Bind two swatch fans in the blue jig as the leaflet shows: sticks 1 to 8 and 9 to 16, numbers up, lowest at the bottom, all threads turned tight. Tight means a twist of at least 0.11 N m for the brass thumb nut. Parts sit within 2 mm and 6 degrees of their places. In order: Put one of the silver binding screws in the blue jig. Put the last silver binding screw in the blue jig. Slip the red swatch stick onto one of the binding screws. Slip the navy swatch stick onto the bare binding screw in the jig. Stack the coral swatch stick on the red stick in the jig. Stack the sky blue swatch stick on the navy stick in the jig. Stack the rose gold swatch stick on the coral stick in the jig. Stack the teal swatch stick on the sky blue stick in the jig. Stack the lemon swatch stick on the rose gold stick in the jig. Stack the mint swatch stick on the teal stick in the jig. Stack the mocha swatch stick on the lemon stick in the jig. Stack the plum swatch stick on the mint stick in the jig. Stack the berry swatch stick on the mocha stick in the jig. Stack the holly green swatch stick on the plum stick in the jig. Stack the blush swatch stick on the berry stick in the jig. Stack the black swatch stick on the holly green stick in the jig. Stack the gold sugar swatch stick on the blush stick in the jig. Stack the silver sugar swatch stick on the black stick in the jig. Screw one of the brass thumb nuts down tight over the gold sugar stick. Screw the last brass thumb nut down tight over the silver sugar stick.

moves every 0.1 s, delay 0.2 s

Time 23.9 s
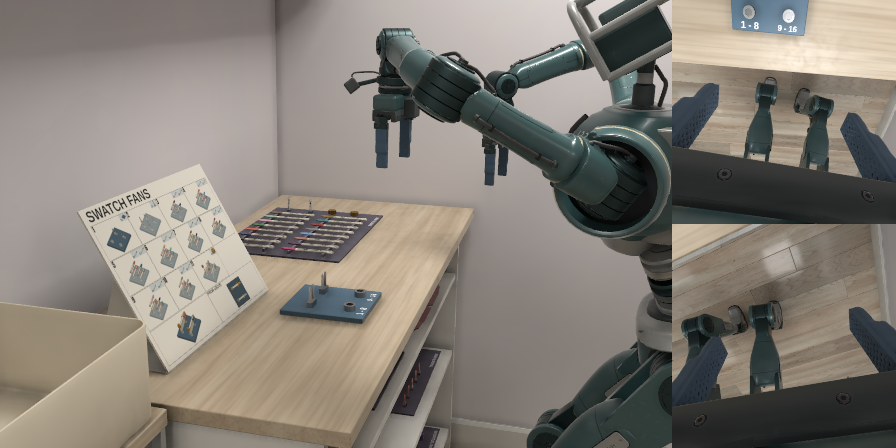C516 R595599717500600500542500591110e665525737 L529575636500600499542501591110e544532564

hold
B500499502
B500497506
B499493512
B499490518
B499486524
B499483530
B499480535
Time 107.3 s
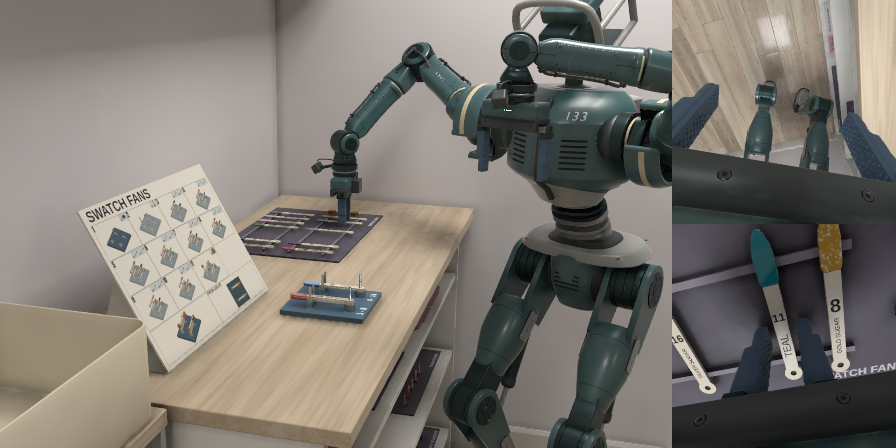C516 R506644782499600500529501596024e558539806 L580575606501600500428500569110e653532595

hold
hold
hold
R500488497
R500477491
R499478473
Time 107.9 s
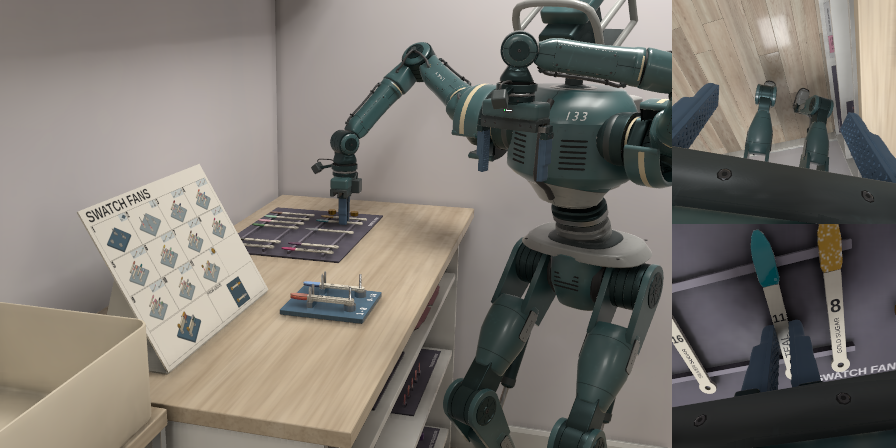C516 R506644782500600500529501596011e558539805 L580575606501600500428500569110e653532595

R499487455e488504496
R499493444
R499495442
R499496442
R499496442
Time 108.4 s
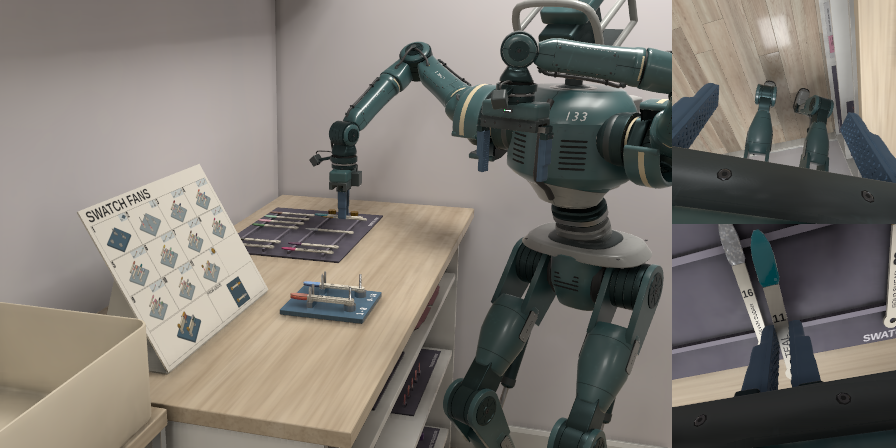C516 R506635763499600500529500596011e555539804 L580575606501600500428501569110e653532595

R499496443
R499496443
R499497442
R499497442
R499497442
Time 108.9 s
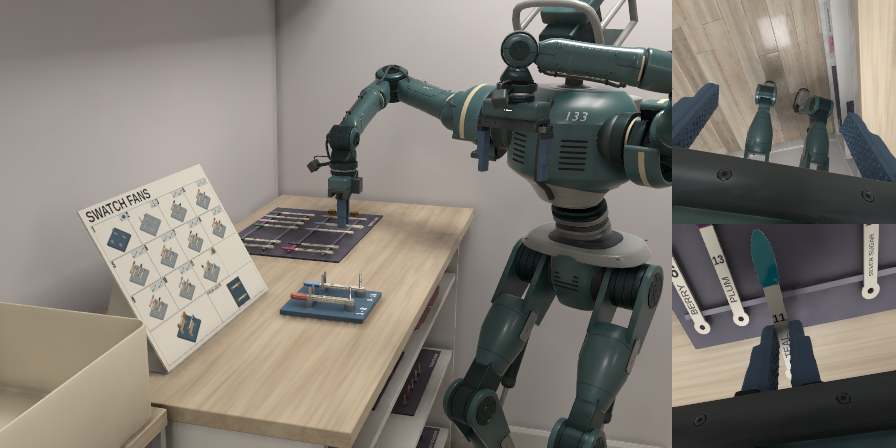C516 R505633733499600500529500596011e538553798 L580575606501600500428501569110e653532595

R498497443
R499497442e473554448
R499497442500500500500
R499497442
R500498443
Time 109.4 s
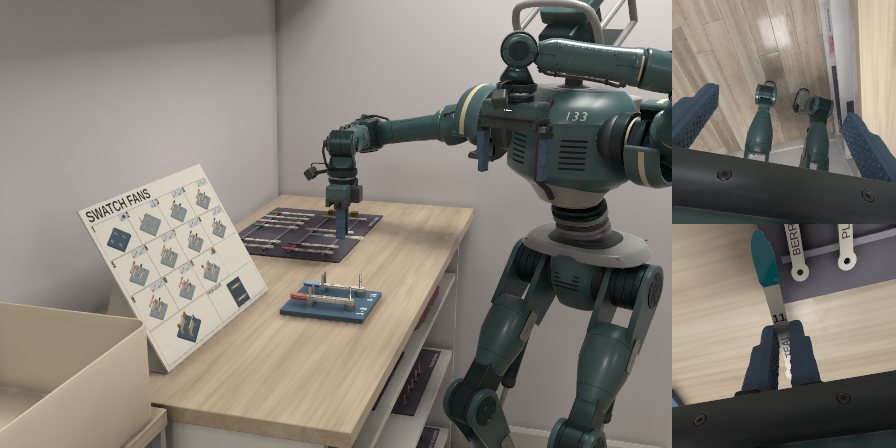C516 R505631703500600500529500596011e521584779 L580575606501600500428501569110e653532595

R500498443e488509443
R499498443e491501445
R498497443e493493446
R499499443e497492446
R499501445
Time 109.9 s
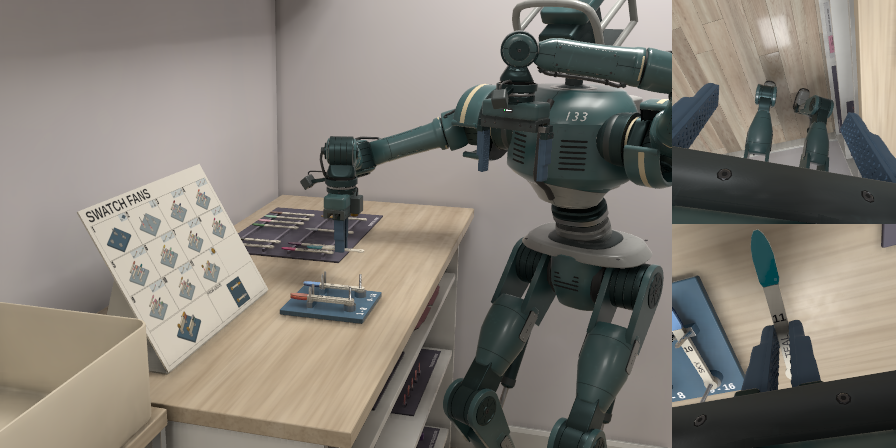C516 R504629673500600501530499596011e514594748 L580575606501600500428501569110e653532595

R499503448
R498504459
R499504472
R499503486
R499501495
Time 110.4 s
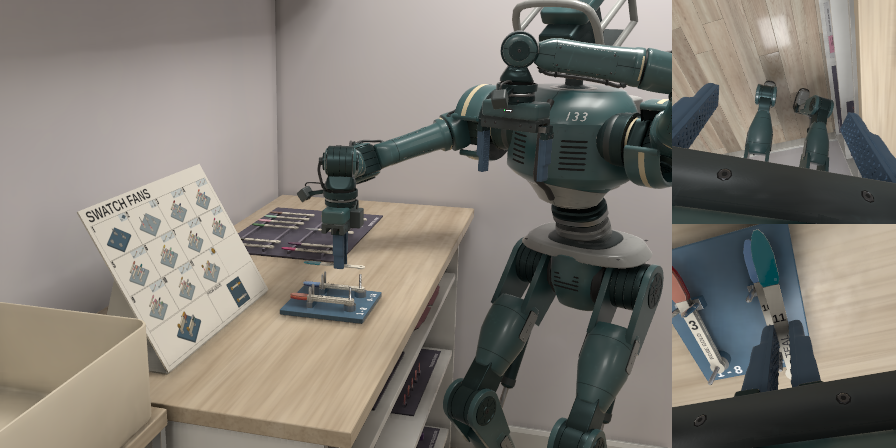C516 R504630648500600501530499596011e515591721 L580575605501600500428501569110e653532595

hold
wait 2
R500502500
R500504500
R500505500
R500505500
